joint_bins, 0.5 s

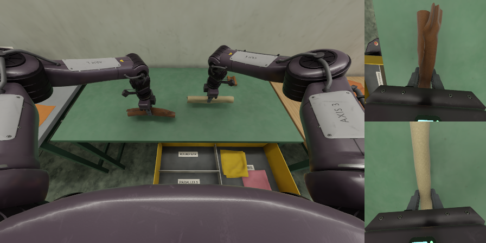R joints 97 17 -119 58 -63 13 45, 658 -162 955, 16 0 -99, -99 0 -16, 28. L joints 100 28 -119 79 -68 13 50, 562 181 948, 0 0 -100, 100 -4 0, 27. Torso joints 796. Base. Head 0 56. Camera 132 0 1494, 55 0 -83, 0 -100 0

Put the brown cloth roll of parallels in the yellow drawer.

128 128 128 128 128 128 128 42 128 128 128 128 128 128 128 41 128 111 123 128 128 128
